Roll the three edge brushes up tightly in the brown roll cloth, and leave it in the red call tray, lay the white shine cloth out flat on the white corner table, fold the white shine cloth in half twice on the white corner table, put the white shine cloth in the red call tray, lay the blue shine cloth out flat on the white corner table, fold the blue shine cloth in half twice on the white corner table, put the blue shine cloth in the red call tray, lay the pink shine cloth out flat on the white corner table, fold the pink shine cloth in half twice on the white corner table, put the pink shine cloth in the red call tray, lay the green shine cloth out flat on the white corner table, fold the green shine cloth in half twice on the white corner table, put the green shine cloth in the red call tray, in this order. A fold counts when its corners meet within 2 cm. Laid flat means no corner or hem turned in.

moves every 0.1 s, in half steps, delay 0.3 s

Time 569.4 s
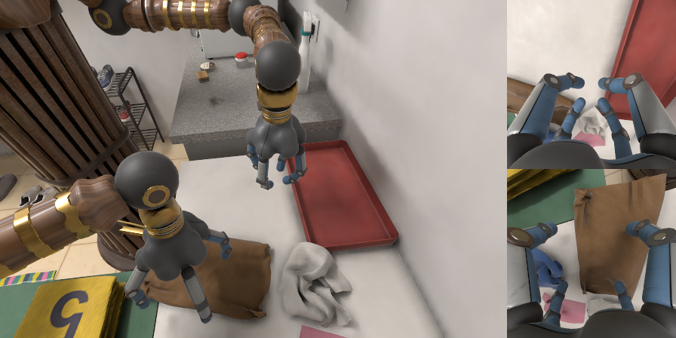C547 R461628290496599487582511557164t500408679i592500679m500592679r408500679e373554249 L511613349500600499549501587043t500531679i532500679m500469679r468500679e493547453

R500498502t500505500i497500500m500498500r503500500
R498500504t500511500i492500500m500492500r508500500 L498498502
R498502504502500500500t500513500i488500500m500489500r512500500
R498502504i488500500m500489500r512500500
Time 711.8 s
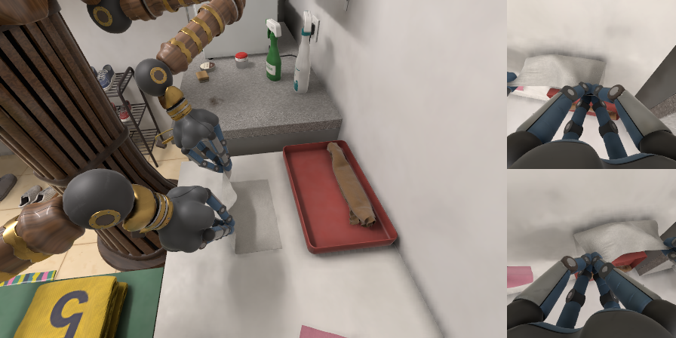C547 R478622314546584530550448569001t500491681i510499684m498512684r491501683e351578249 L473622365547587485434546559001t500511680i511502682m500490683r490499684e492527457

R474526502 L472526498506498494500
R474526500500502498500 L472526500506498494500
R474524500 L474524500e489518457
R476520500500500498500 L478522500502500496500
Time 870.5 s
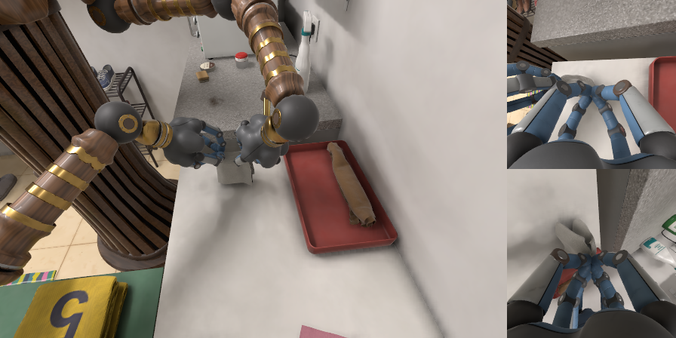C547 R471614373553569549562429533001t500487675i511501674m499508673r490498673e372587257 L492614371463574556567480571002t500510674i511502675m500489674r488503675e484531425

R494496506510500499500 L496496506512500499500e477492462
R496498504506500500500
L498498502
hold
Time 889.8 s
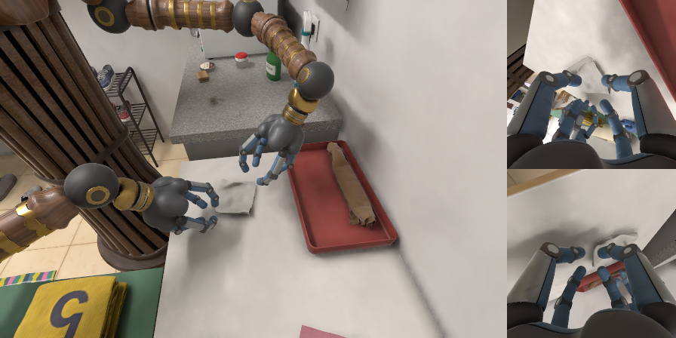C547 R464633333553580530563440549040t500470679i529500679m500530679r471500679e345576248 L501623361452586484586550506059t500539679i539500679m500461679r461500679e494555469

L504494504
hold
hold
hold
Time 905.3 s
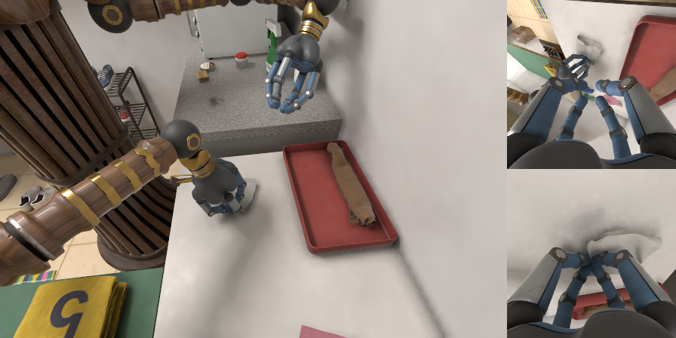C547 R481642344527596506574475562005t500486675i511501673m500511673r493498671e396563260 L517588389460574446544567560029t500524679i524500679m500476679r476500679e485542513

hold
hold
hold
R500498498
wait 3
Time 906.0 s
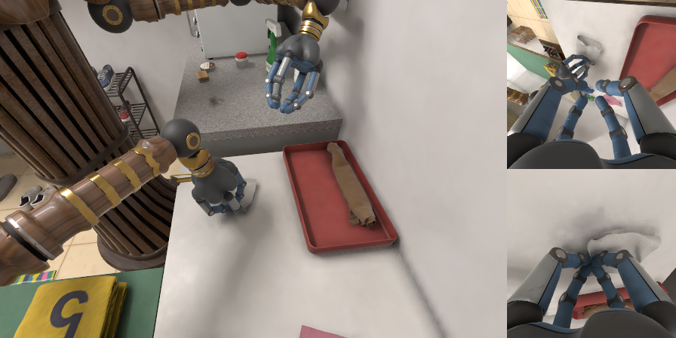C547 R481642344527596506574475562005t500486675i511501673m500511673r494499671e396562259 L517588389460574446544567560029t500524679i524500679m500476679r476500679e485542513

R498494500
R496490502
R496488502
R496486502
R496482502
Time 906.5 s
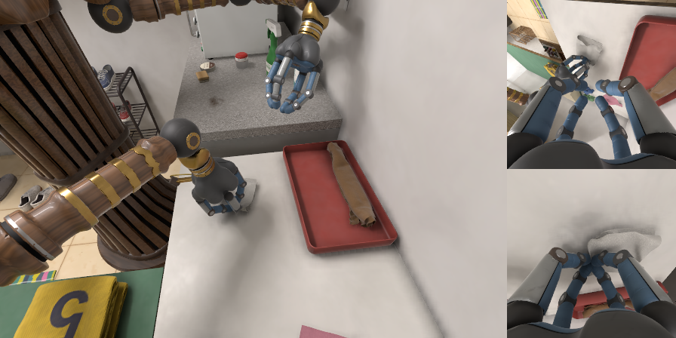C547 R481641344527596506574475562005t500486675i511501673m500511673r494499671e396562259 L517588389460574446544567560029t500524679i524500679m500476679r476500679e485542513

R496482504
R496480504502498500500
R498480506e502488498
R498478506506498500500
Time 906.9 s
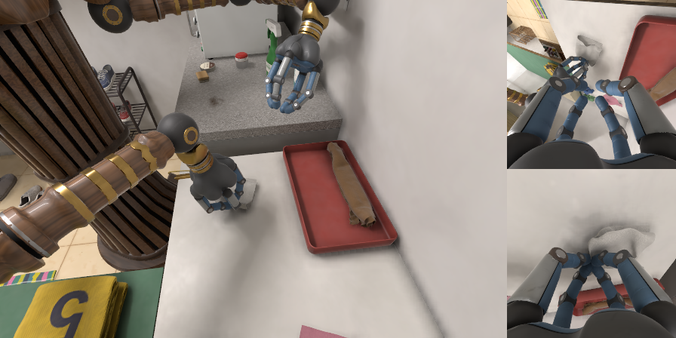C547 R480638345527596506574475562005t500486675i511501673m500511673r494499671e397560259 L517588389460574446544567560029t500524679i524500679m500476679r476500679e485542513

R499474508510496501500
R499472508512496501500
R499474508514496501500
R499472510516494501500
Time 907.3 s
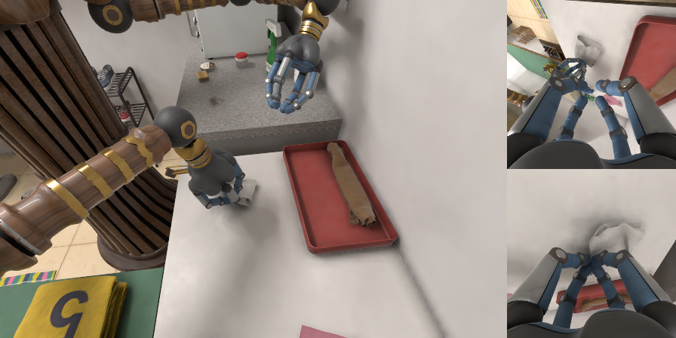C547 R480633347526596511573473563005t500486675i511501673m500511673r494499671e395559258 L517588390460574446544567560029t500524679i524500679m500476679r476500679e485542513

R499472510514494501500
R501472508512496501500
R501472508512496501500e494500496
R500472506510496501500
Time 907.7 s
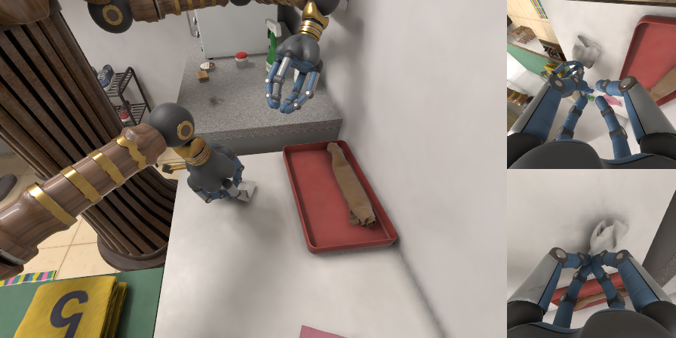C547 R480627349525594522571467562005t500486675i511501673m500511673r494498671e392560257 L517588389460574446544567560029t500524679i524500679m500476679r476500679e485542513

R500474504506498500500
R504474502
R508474501
R514472501
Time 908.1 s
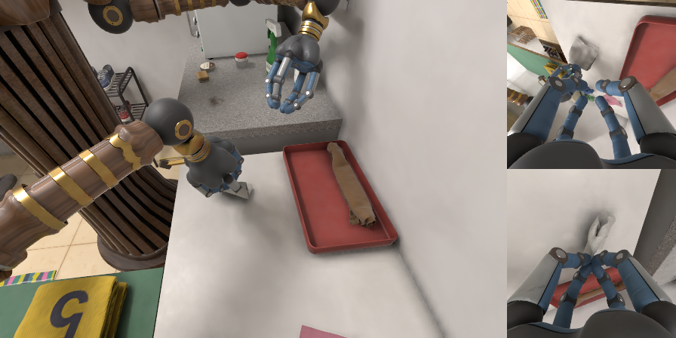C547 R481621350524593529570463561005t500486675i511501673m500511673r494498671e390559256 L517588389460574446544567560029t500524679i524500679m500476679r476500679e485542513

R518470503
R522472502
R526472500
R526472502e523480510
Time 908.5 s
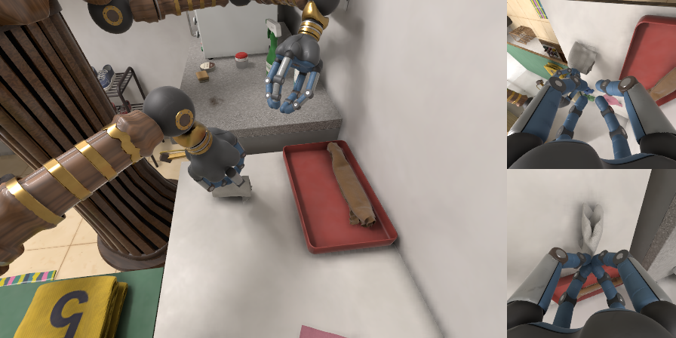C547 R484615351524593529570462561005t500486675i511501673m500511673r494498671e393557257 L517588389460574446544567560029t500524679i524500679m500476679r476500679e485542513

R524474502
R522476500
R520480500
R516484501
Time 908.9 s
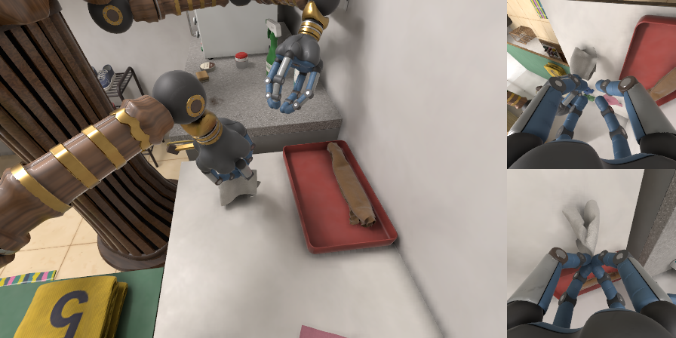C547 R490609351524593529570463561005t500486675i511501673m500511673r494498671e397552259 L517588389460574446544567560029t500524679i524500679m500476679r476500679e485542513

R512488499
hold
hold
hold
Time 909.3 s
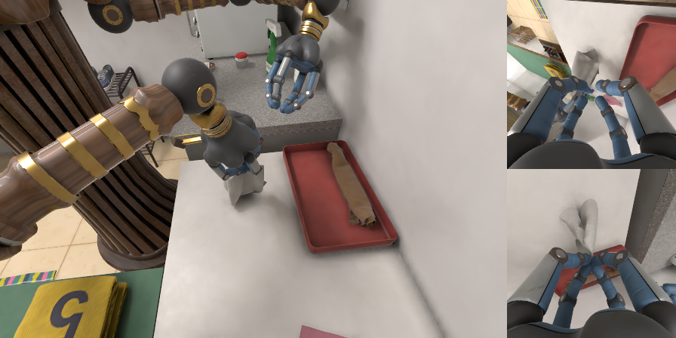C547 R494606351524593529570463561005t500486675i511501673m500511673r494498671e400551260 L517588389460574446544567560029t500524679i524500679m500476679r476500679e485542513

hold
hold
Ri483499489
hold
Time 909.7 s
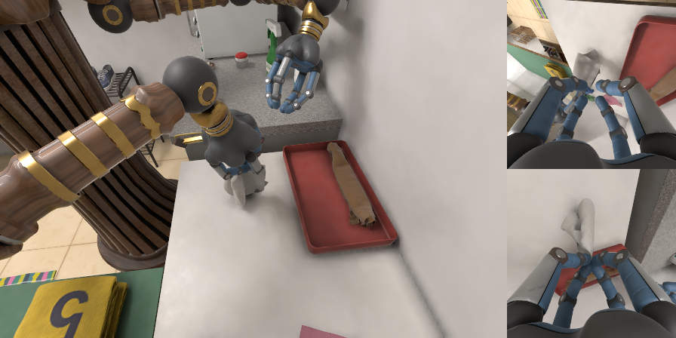C547 R494606351524592529570462561005t500486675i511501673m500511673r494498671e400551260 L517588389460574446544567560029t500524679i524500679m500476679r476500679e485542514

hold
Rt500512493
hold
hold
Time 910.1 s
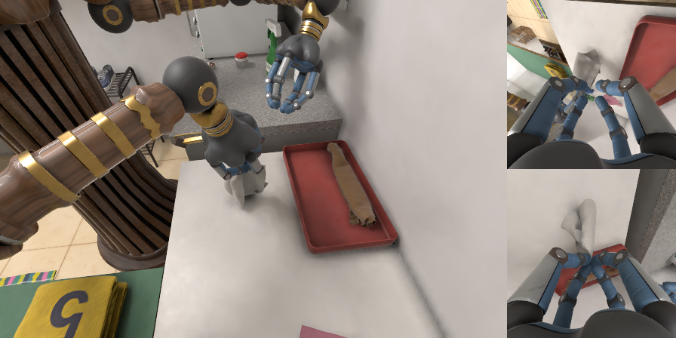C547 R494606351524592529570462561005t500486675i511501673m500511673r494498671e400551260 L517588389460574446544567560029t500524679i524500679m500476679r476500679e485542513

Rm500483489r513502491
hold
hold
hold
hold
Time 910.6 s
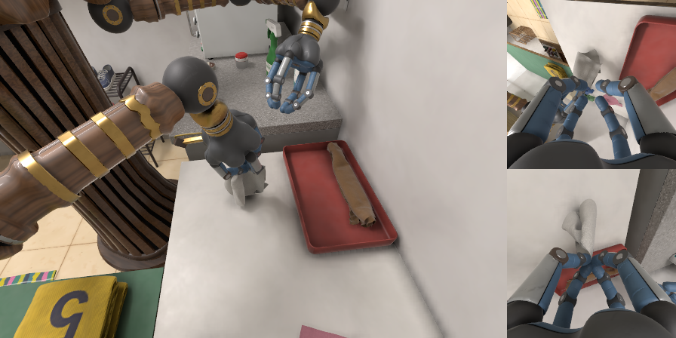C547 R494606351524592529570462561005t500486675i511501673m500511673r494498671e400551260 L517588389460574446544567560029t500524679i524500679m500476679r476500679e485542513

hold
hold
hold
hold
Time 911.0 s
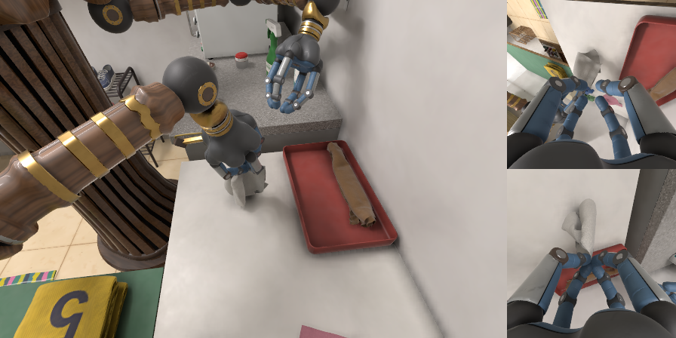C547 R494606351524592529570462561005t500486675i511501673m500511673r494498671e400551260 L517588389460574446544567560029t500524679i524500679m500476679r476500679e485542513

hold
hold
R498502494504498504500
R497508488506496506500
R499514482511496507500
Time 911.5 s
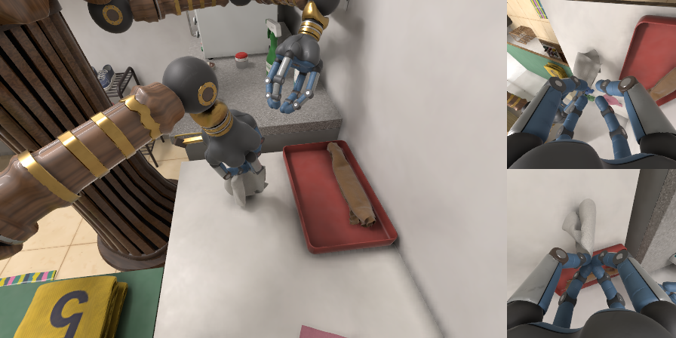C547 R494606351524592529570462561005t500486675i511501673m500511673r494498671e400551260 L517588389460574446544567560029t500524679i524500679m500476679r476500679e485542513

R498516478513494511500
R498518474511494511500
R496520474511494509500
R496518474509496507500
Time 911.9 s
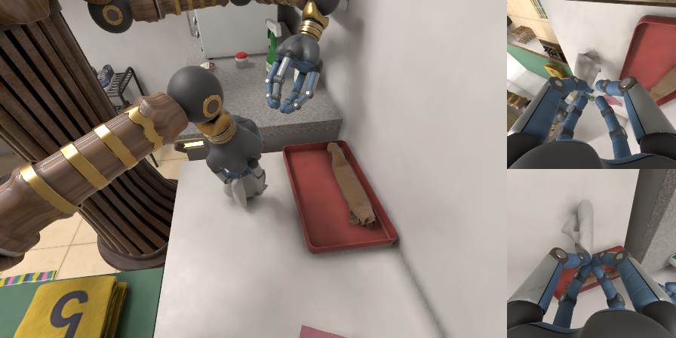C547 R494608348519592536570462561005t500486675i511501673m500511673r494498671e399556260 L517588390460574446544567560029t500524679i524500679m500476679r476500679e485542513

R496516476504498506500e500512502
R496514476502498504500e498506500
R498512476
R498510476
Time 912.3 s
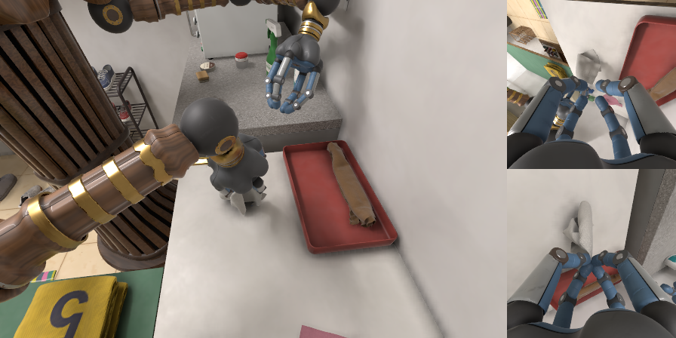C547 R494613342511590543570462561005t500486675i511501673m500511673r494498671e396561259 L517588389460574446544567560029t500524679i524500679m500476679r476500679e485542514

R496510476
R496510474
R498510474
R498510474
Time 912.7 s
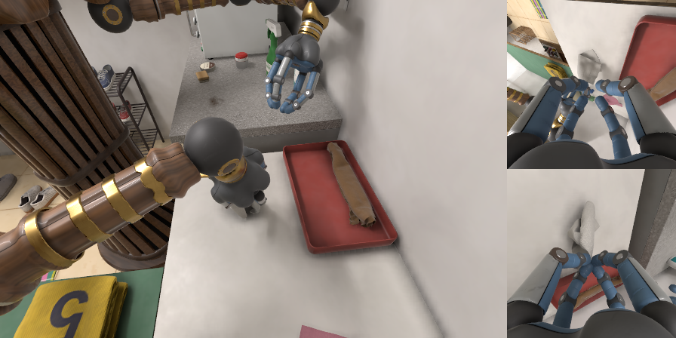C547 R494615337509589544570463561005t500486675i510501673m500511673r494498671e394563258 L517588389460574446544567560029t500524679i524500679m500476679r476500679e485542514

R498510474
R498510474e496504498
R498512476e496502498
R496514476e498506500
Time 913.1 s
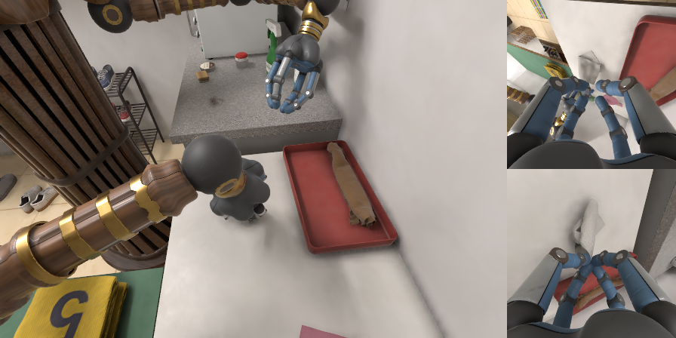C547 R493618331509589544570463561005t500486675i510501673m500511673r494498671e391565257 L517588389460574446544567560029t500524679i524500679m500476679r476500679e485542514

R496514476e496510500
R498516476e496512500
R498518476e496510500
R498520476
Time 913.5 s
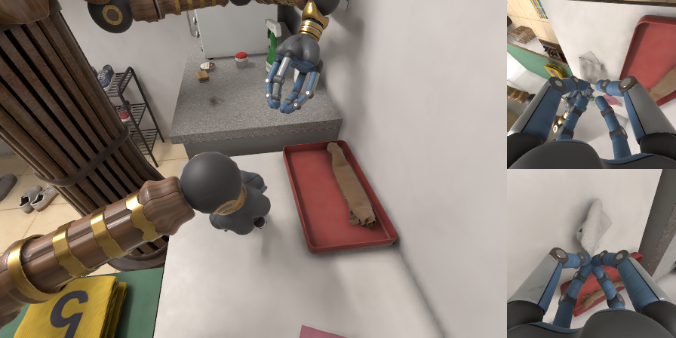C547 R493621326509589544570463561005t500486675i510501673m500511673r494498671e389566256 L517588389460574446544567560029t500524679i524500679m500476679r476500679e485542514

R496520478
R496520480
R498520480i483499489
R498520480
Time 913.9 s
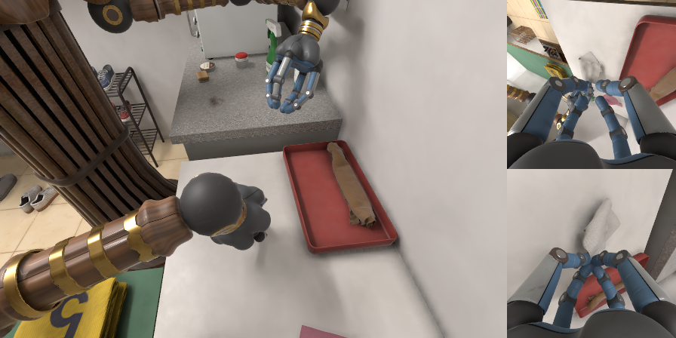C547 R493626320509589544570463561005t500486675i510501673m500511673r494498671e387568256 L517588389460574446544567560029t500524679i524500679m500476679r476500679e485542514

R499522482
R499520482
R497520482
R497520484
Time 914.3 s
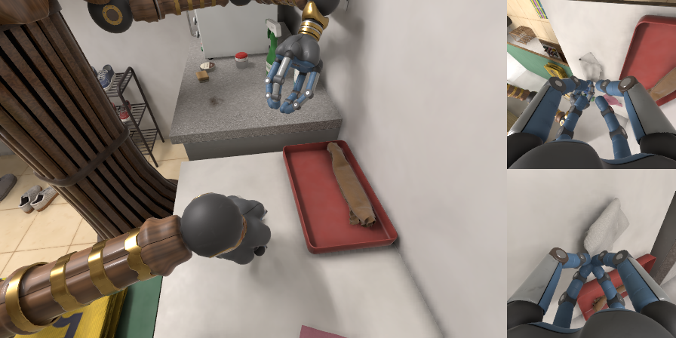C547 R493631316509589544570463561005t500486675i510501673m500511673r494498671e386571256 L517588389460574446544567560029t500524679i524500679m500476679r476500679e485542514

R497520484e502506502
R499520484e502504502
R499518486
R499514490
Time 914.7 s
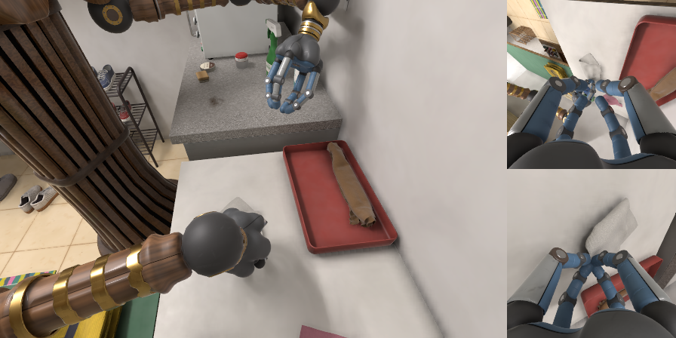C547 R493636312509589544570463561005t500486675i510501674m500511673r494498671e384573256 L517588389460574446544567560029t500524679i524500679m500476679r476500679e485542514

R497510492
R498504496
hold
hold
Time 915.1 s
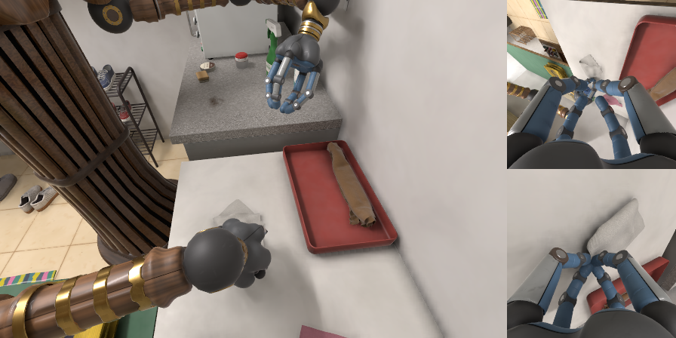C547 R493640309509589544570463561005t500486675i510501674m500511673r494498671e384575256 L517588389460574446544567560029t500524679i524500679m500476679r476500679e485542513

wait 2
Rt500511494i485499490m500485491r511502493
R498496500t500504498i495499497m500494497r501502500
R498494500t500496503i506499504m500505504r490502506
R498494500t500491503i513499505m501512505r483502507
R500492500t500486503i519499505m501515504r480501506
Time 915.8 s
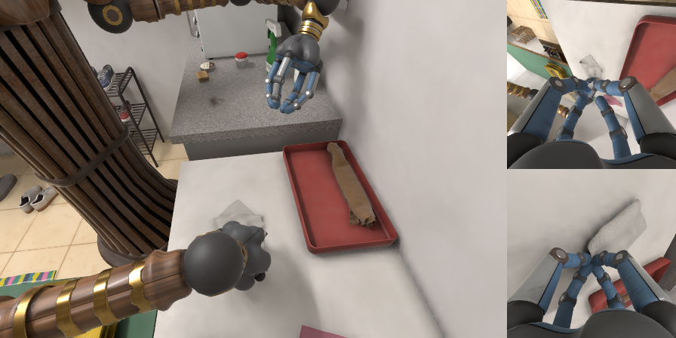C547 R493640308509589544570463561006t500486675i510501674m499511673r494498671e384575256 L517588389460574446544567560029t500524679i524500679m500476679r476500679e485542513

R500488498t500490501i513499502
R498486498
R498482498i502500500
R498474500t500496500i505500500m500505500r495500500
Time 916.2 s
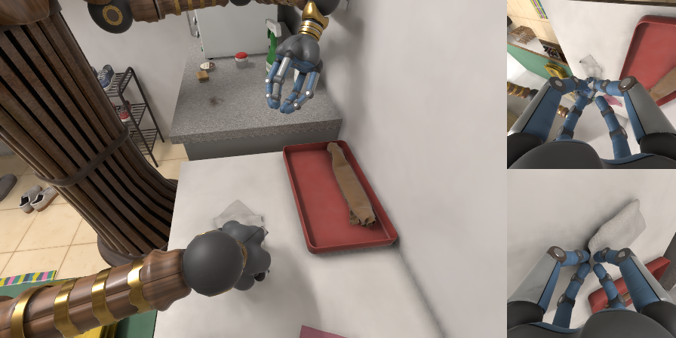C547 R493639308509589544570463561029t500474679i524500679m500523678r477500678e384574256 L517588389460574446544567560029t500524679i524500679m500476679r476500679e485542513

R498468504m500505500
R496468506e510482499
R498470506e508482499
R498482506500502500500t500499500e508492501
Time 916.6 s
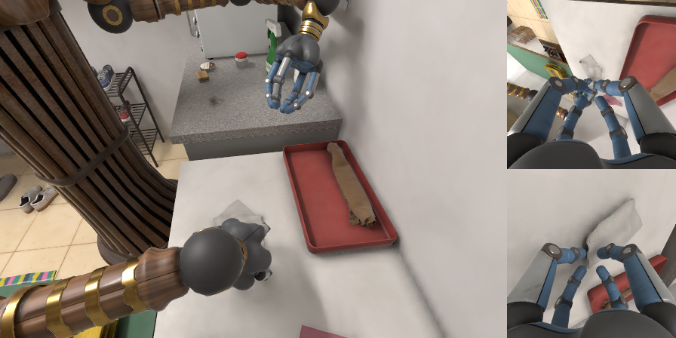C547 R493634307509589544570463561039t500470679i530500678m500529679r471500678e384572255 L517588389460574446544567560029t500524679i524500679m500476679r476500679e485542513

R497494510500504500500e504500502
R497500512500506500500
R497498512500510502500
R495498514500514502500
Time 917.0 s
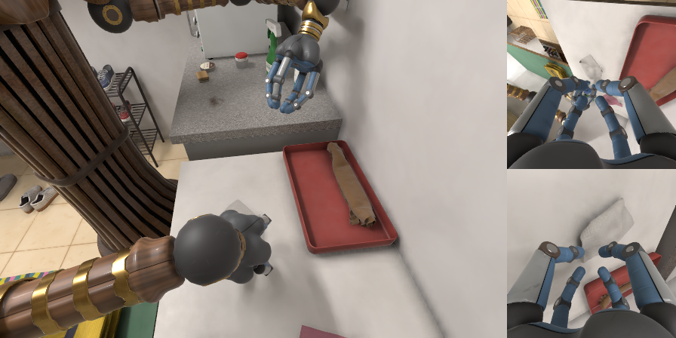C547 R493630309510590543571463560045t500468679i532500679m500532679r468500678e384569255 L517588389460574446544567560029t500524679i524500679m500476679r476500679e485542513

R495498518498516502500
R496500520498520502500
R496500522498522502500
R494498525500524504500e500492498
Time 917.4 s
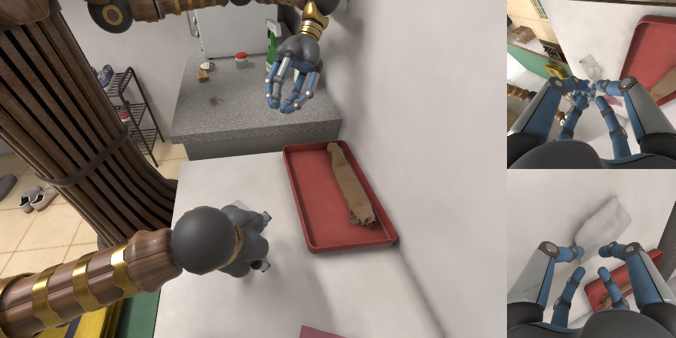C547 R493630312512590542576464554045t500468679i532500679m500532679r468500679e383569254 L517588389460574446544567560029t500524679i524500679m500476679r476500679e485542513

R494498525498526504500e500492498
R494498527498530504500e502496500
R494500529498530504500e502496500
R496500528498530504500e508492501
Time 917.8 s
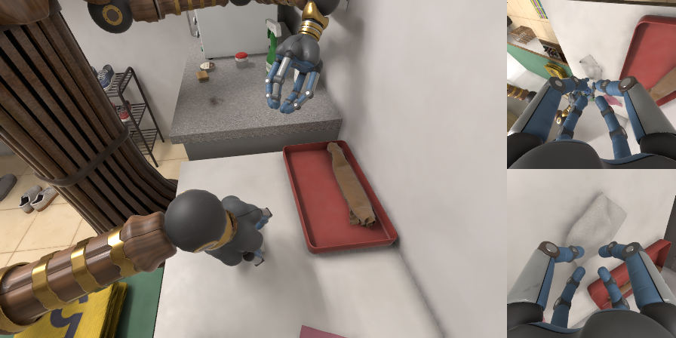C547 R492630316517591539586467540045t500468679i532500679m500532679r468500679e381568254 L517588389460574446544567560029t500524679i524500679m500476679r476500679e485542513

R494500529498532504500
R494500531498534504500
R494500531498534506500
R494500531498534506500
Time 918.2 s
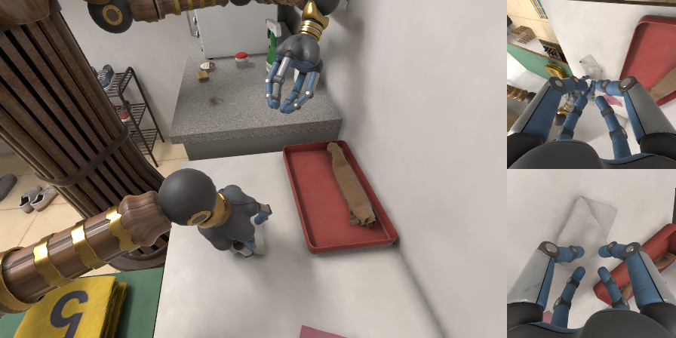C547 R492630322522592532594471519045t500468679i532500679m500532679r468500679e382566253 L517588389460574446544567560029t500524679i524500679m500476679r476500679e485542513

R494500531498534504500
R494500531498534504500e527492510
R494500531498534504500e531488512
R496500530498534504500
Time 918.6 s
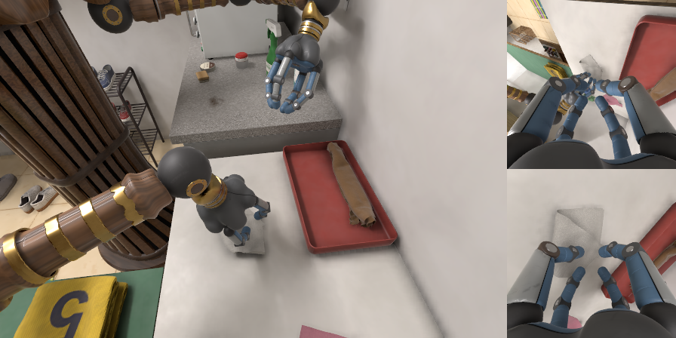C547 R491631328526593525597475494045t500468679i532500679m500532679r468500679e385565254 L517588389460574446544567560029t500524679i524500679m500476679r476500679e485542513

R494500529498534506500
R494502527498532506500
R496502526498530504500
R496502526498528504500
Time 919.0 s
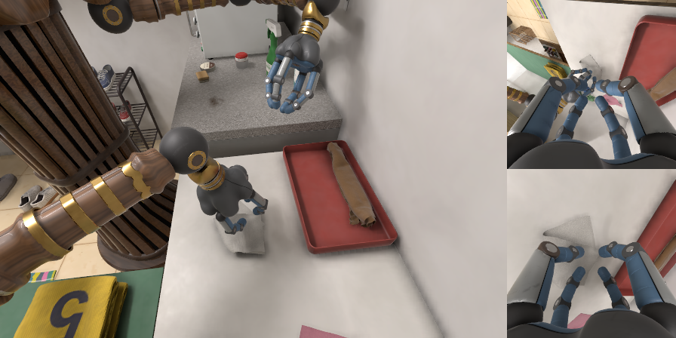C547 R490631335528595516592478469045t500468679i532500679m500532679r468500679e391564257 L517588389460574446544567560029t500524679i524500679m500476679r476500679e485542513

R496500524496526504500
R496502520496526504500e533494517
R496502520498524504500
R495502518498520502500
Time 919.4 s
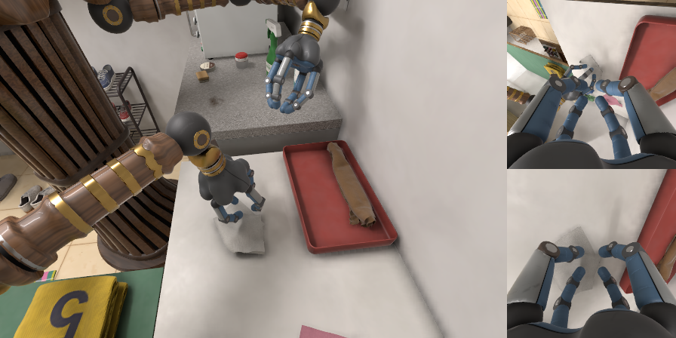C547 R490632340527596508583481448045t500468679i532500679m500532679r468500679e398564260 L517588389460574446544567560029t500524679i524500679m500476679r476500679e485542513

R497502516500516502500
R497502512500514502500
R497504510498512502500
R496504506498508502500
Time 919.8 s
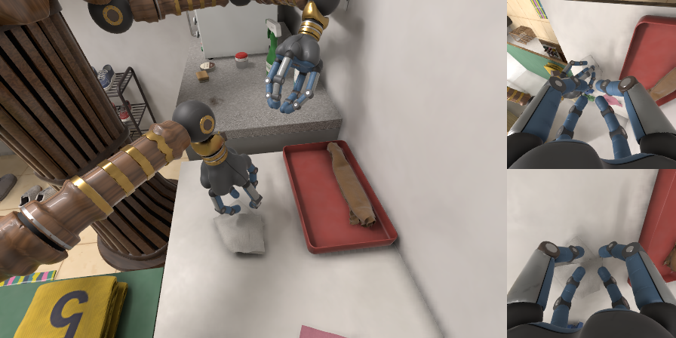C547 R489633344526597502574482435045t500468679i532500679m500532679r468500679e403564264 L517588390460574446544567560029t500524679i524500679m500476679r476500679e485542513

R498504504500504500500
R498506502
R498510500
R498514500500500500500
